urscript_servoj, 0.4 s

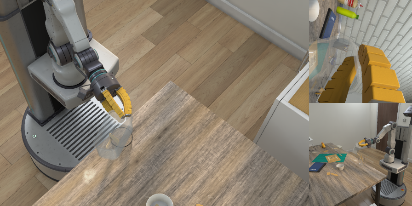R joints 15 -5 140 -38 -124, 503 -115 274, 96 -25 -14, 25 51 83, 5. Torso joints 284. Camera 963 -541 1352, -34 41 -85, 74 67 4
servoj([0.2546, -0.0817, 2.4458, -0.6555, -2.1568])
rq_move(242)
set_torso([0.284])

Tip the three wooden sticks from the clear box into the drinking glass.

servoj([0.2484, -0.0739, 2.5142, -0.7876, -2.1766])
rq_move(255)
